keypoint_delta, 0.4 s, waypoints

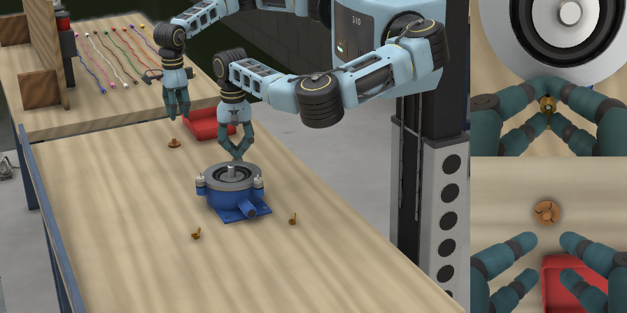R -212 807 2034, 0 100 0, -33 0 94, 17, tips 19 -17 131, 19 17 131, -19 17 131, -19 -17 131. L -47 804 1749, 0 100 1, -100 0 -1, 0, tips 19 3 129, 19 -6 130, -19 -7 130, -19 7 130. Base. Camera 907, -3 42 90, 100 6 0

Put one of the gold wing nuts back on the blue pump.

R501499500501501496497501504t500500500i500500500m500500500r500499500 L493500502512500517492500483t500473480i500540465m500539467r500462467 B500500500
